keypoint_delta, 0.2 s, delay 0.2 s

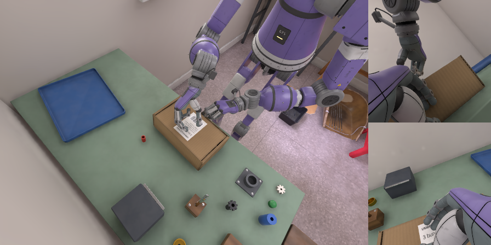R 87 560 335, 36 71 -60, -93 24 -28, 31, tips 15 24 124, 24 70 125, 6 70 125, -10 40 66. L 164 651 433, -67 68 -31, 62 73 29, 22, tips 15 -28 125, 23 -65 126, 6 -65 125, -10 -40 66. Base. Camera 686, 9 85 52, 99 -11 0

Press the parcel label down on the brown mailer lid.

R511518511501500498491502498m499500499r500500500 L499500500504504501498498498t500500500m501498500r500500500 B500500500
